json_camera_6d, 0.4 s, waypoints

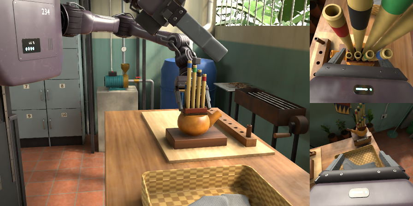R 85 -84 438, 75 65 11, -8 25 -97, 110. L 146 14 1061, 12 90 -41, -98 4 -20, 96. Base. Camera 431, 1 -97 -26
{"right": {"position": [0.085, -0.084, 0.438], "rotation": [0.655, -0.718, -0.235, -0.078, 0.246, -0.966], "gripper": 0.110}, "left": {"position": [0.146, 0.014, 1.061], "rotation": [0.168, -0.428, -0.888, -0.979, 0.035, -0.202], "gripper": 0.096}, "base": [0.000, 0.000, 0.000]}

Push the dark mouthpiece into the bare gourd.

{"right": {"position": [0.085, -0.084, 0.439], "rotation": [0.660, -0.713, -0.237, -0.080, 0.247, -0.966], "gripper": 0.110}, "left": {"position": [0.146, -0.028, 1.102], "rotation": [0.171, -0.434, -0.884, -0.978, 0.037, -0.207], "gripper": 0.096}, "base": [0.000, 0.000, 0.000]}
